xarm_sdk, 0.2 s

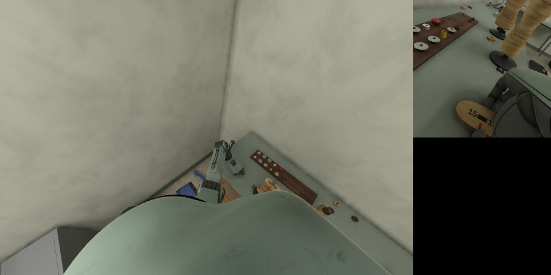R 267 -477 -2, 0 -19 -98, -100 1 0, 21, tips 22 28 129, 22 85 130, 8 52 89, -14 49 79. Base. Head -40 54. Camera 87 -46 951, 46 -38 -80, -64 -77 0
arm.set_servo_cartesian([267.3, -477.0, -2.4, -179.8, -10.7, -90.4])
arm.set_gripper_position(158)
arm.move_thumb(22.0, 28.0, 129.0)
arm.move_index(22.4, 84.6, 130.5)
arm.move_middle(7.9, 52.4, 89.3)
arm.move_ring(-13.5, 48.5, 79.4)
base.move(0.0, 0.0, 0.0)
head.move(-39.6, 53.6)

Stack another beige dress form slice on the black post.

arm.set_servo_cartesian([266.6, -476.6, -5.0, -179.9, -10.6, -90.3])
arm.set_gripper_position(150)
arm.move_thumb(21.9, 28.1, 128.2)
arm.move_index(22.5, 81.6, 128.9)
arm.move_middle(7.9, 52.4, 86.9)
arm.move_ring(-13.5, 48.5, 76.9)
